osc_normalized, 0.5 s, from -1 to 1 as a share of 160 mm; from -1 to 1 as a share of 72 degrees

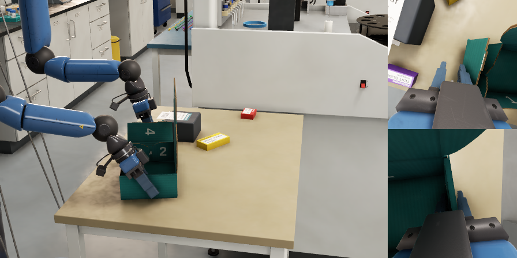R 544 -115 26, 59 -1 -81, 26 -94 20, 24. L 448 208 70, 30 3 -95, 26 -97 5, 29. Base. Camera 950 -1414 746, -20 91 -37, 98 21 -1

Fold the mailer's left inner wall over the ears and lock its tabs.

[0.000, 0.000, 0.000, 0.000, 0.000, 0.000, 0.49, 0.037, -0.167, 0.171, 0.046, -0.050, 0.001, -0.41, 0.000, 0.000, 0.000]
